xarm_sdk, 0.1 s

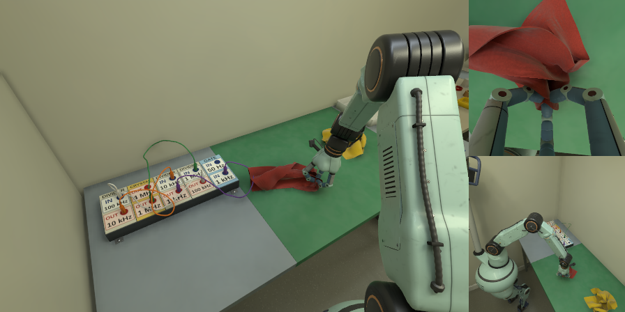R 230 -452 26, 12 7 -99, -86 -49 -14, 5, tips 0 -11 132, 11 6 131, -7 4 130. Base. Camera 136 206 671, 43 -62 -66, -81 -58 1
arm.set_servo_cartesian([229.5, -452.1, 25.6, -171.9, 0.1, -60.0])
arm.set_gripper_position(28)
arm.move_thumb(0.0, -11.1, 132.0)
arm.move_index(10.6, 5.6, 130.6)
arm.move_middle(-6.7, 4.2, 130.2)
base.move(0.0, 0.0, 0.0)

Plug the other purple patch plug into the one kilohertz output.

arm.set_servo_cartesian([225.0, -456.2, 24.6, -172.0, 0.1, -60.1])
arm.set_gripper_position(0)
arm.move_thumb(0.0, 1.9, 121.9)
arm.move_index(-5.3, -3.0, 117.9)
arm.move_middle(9.2, -5.5, 117.5)
base.move(0.1, -0.1, 0.0)
